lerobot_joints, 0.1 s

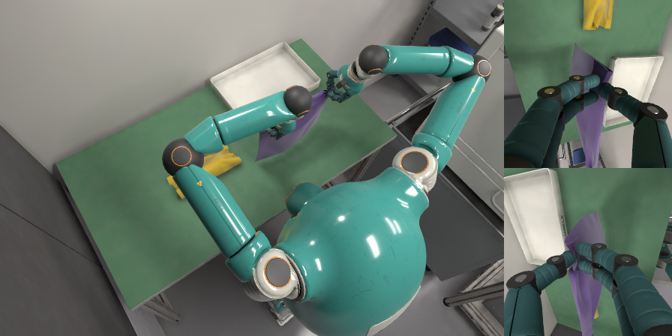R joints 85 93 -46 132 100 -91 -116, 375 -277 266, 33 0 -94, -94 3 -33, 1, tips 0 -23 144, 12 -6 144, -12 -6 144. L joints 113 34 -65 109 -89 97 99, 378 -40 265, 32 -1 -95, 95 -2 32, 0, tips 0 21 144, 12 6 144, -12 6 144. Torso joints 481. Base. Camera -69 371 1201, 36 -27 -89, -57 -82 2
{"right_j1.pos": 84.8, "right_j2.pos": 92.7, "right_j3.pos": -46.4, "right_j4.pos": 131.8, "right_j5.pos": 99.8, "right_j6.pos": -90.9, "right_j7.pos": -115.9, "right_grip.pos": 0, "right_thumb_x.pos": 0.0, "right_thumb_y.pos": -23.3, "right_thumb_z.pos": 144.1, "right_index_x.pos": 11.5, "right_index_y.pos": -5.8, "right_index_z.pos": 143.8, "right_middle_x.pos": -11.5, "right_middle_y.pos": -5.7, "right_middle_z.pos": 143.7, "left_j1.pos": 112.6, "left_j2.pos": 33.7, "left_j3.pos": -65.5, "left_j4.pos": 109.2, "left_j5.pos": -88.6, "left_j6.pos": 97.4, "left_j7.pos": 98.9, "left_grip.pos": 0, "left_thumb_x.pos": 0.0, "left_thumb_y.pos": 21.3, "left_thumb_z.pos": 144.0, "left_index_x.pos": 11.5, "left_index_y.pos": 5.6, "left_index_z.pos": 143.7, "left_middle_x.pos": -11.5, "left_middle_y.pos": 6.4, "left_middle_z.pos": 143.6, "t1.pos": 480.8, "forward.pos": 0.0, "left.pos": 0.0, "turn_left.pos": 0.0}

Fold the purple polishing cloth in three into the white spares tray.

{"right_j1.pos": 90.8, "right_j2.pos": 83.7, "right_j3.pos": -46.6, "right_j4.pos": 128.5, "right_j5.pos": 97.1, "right_j6.pos": -96.3, "right_j7.pos": -111.1, "right_grip.pos": 0, "right_thumb_x.pos": 0.0, "right_thumb_y.pos": -17.3, "right_thumb_z.pos": 142.2, "right_index_x.pos": 11.5, "right_index_y.pos": -7.7, "right_index_z.pos": 142.7, "right_middle_x.pos": -11.5, "right_middle_y.pos": -7.8, "right_middle_z.pos": 142.7, "left_j1.pos": 113.6, "left_j2.pos": 39.8, "left_j3.pos": -64.4, "left_j4.pos": 110.8, "left_j5.pos": -88.3, "left_j6.pos": 98.7, "left_j7.pos": 95.6, "left_grip.pos": 0, "left_thumb_x.pos": 0.0, "left_thumb_y.pos": 17.4, "left_thumb_z.pos": 142.8, "left_index_x.pos": 11.5, "left_index_y.pos": 8.3, "left_index_z.pos": 143.1, "left_middle_x.pos": -11.5, "left_middle_y.pos": 8.3, "left_middle_z.pos": 142.6, "t1.pos": 480.4, "forward.pos": -0.1, "left.pos": 0.0, "turn_left.pos": 0.0}
